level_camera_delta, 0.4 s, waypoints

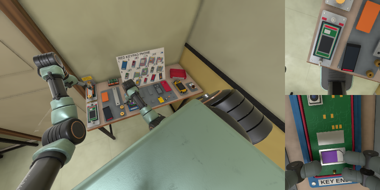R -84 706 398, 2 100 1, 96 -2 29, 25, tips 0 -22 129, 12 21 131, -12 19 130. L -399 491 346, 0 100 0, 82 0 57, 126, tips 0 75 145, 12 -74 147, -12 -74 147. Base. Head -35 55. Camera 735, 0 82 57, 100 0 0

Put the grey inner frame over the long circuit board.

R500481500500500500501t500500500i500500500m500502500 L500500500500500500500 B500500500 E501500
